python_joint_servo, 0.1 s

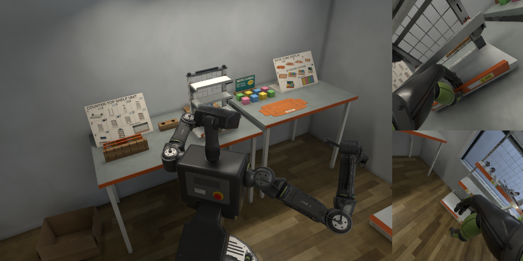R joints 143 113 -97 115 68 -99 21, 290 -581 937, 7 -5 -100, 86 -50 8, 42, tips 15 18 124, 24 75 125, 6 75 125, -10 40 66, -21 39 59. L joints 96 12 -114 60 54 -82 103, 680 190 785, 16 20 -97, -65 -72 -26, 6, tips 15 -35 124, 24 -55 126, 6 -56 126, -10 -43 57, -22 -42 52. Torso joints 240. Base. Camera -837 -321 1798, 77 35 -53, 37 -93 -7
right.servo_j([2.489, 1.976, -1.685, 1.999, 1.179, -1.729, 0.375])
right.gripper.move(0.042)
right.move_thumb(0.015, 0.018, 0.124)
right.move_index(0.024, 0.075, 0.125)
right.move_middle(0.006, 0.075, 0.125)
right.move_ring(-0.010, 0.040, 0.066)
right.move_little(-0.021, 0.039, 0.059)
left.servo_j([1.674, 0.218, -1.982, 1.045, 0.949, -1.436, 1.796])
left.gripper.move(0.006)
left.move_thumb(0.015, -0.035, 0.124)
left.move_index(0.024, -0.055, 0.126)
left.move_middle(0.006, -0.056, 0.126)
left.move_ring(-0.010, -0.043, 0.057)
left.move_little(-0.022, -0.042, 0.052)
torso.move(0.240)
base.move(0.000, 0.000, 0.000)

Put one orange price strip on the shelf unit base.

right.move_middle(0.006, 0.076, 0.125)
right.move_little(-0.021, 0.040, 0.059)
left.servo_j([1.670, 0.208, -1.980, 1.029, 0.949, -1.433, 1.791])
left.gripper.move(0.000)
left.move_thumb(0.015, -0.039, 0.122)
left.move_index(0.023, -0.053, 0.124)
left.move_middle(0.006, -0.054, 0.124)
